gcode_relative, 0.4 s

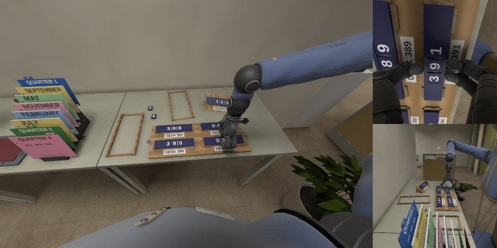R 509 -202 29, 0 0 -100, -100 -8 0, 42, tips 0 -33 159, 15 31 160, -15 31 160. Base. Head 1 50. Camera 133 -5 606, 64 1 -76, 1 -100 0

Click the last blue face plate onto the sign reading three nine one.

G91 G1 X1.7 Y-1.7 Z41.9 A0.0 B0.0 C0.0 S48.3
M100 (thumb) 0.0 -2.2 0.0
M100 (index) 0.0 1.0 0.0
M100 (middle) 0.0 2.0 0.0
